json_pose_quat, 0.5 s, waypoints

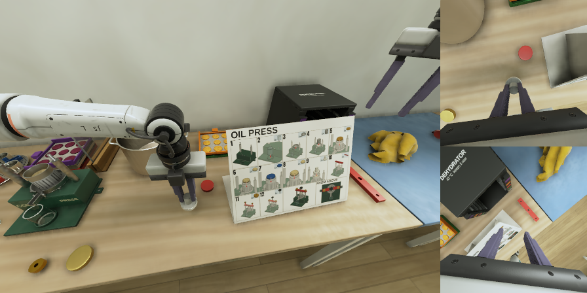R 525 -453 317, 0 0 -100, -68 -74 0, 58. L 387 99 94, 0 0 -100, 7 -100 0, 23. Base. Head 0 41. Camera 154 0 500, 75 0 -66, 0 -100 0
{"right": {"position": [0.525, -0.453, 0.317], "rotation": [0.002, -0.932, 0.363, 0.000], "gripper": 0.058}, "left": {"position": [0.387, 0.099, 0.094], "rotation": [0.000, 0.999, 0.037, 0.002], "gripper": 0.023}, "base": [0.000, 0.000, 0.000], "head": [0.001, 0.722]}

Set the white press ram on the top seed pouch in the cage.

{"right": {"position": [0.524, -0.452, 0.317], "rotation": [0.001, -0.932, 0.363, -0.001]}, "left": {"position": [0.383, 0.278, 0.151], "rotation": [-0.001, 0.975, 0.222, -0.002], "gripper": 0.018}}
